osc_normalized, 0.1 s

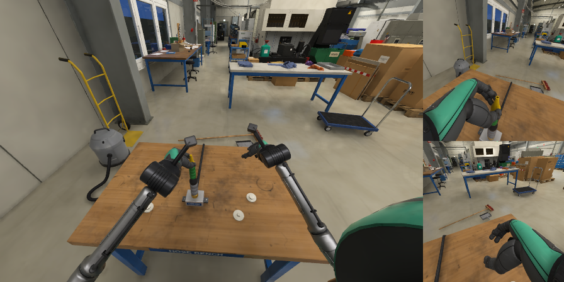R 497 -324 986, 55 29 -78, 47 -88 0, 38, tips 15 20 124, 23 73 126, 6 73 125, -10 40 66, -22 39 60. L 477 -72 1025, 29 -59 -75, -93 -37 -6, 14, tips 17 -33 124, 24 -61 125, 6 -63 125, -10 -43 56, -22 -42 51. Camera 98 -26 1415, 75 -25 -61, -30 -95 1

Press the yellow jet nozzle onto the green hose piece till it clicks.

[0.000, 0.000, 0.000, 0.000, 0.000, 0.000, 0.20, 0.000, 0.000, 0.000, 0.000, 0.000, 0.000, 0.000, 0.000, 0.000, 0.000, 0.000, 0.000, 0.000, 0.000, 0.000, -0.001, 0.002, -0.015, 0.005, -0.004, -0.001, 0.99, 0.009, -0.010, -0.007, 0.000, 0.000, 0.000, 0.000, 0.000, 0.000, 0.000, 0.000, 0.000, 0.000, 0.000, 0.000]
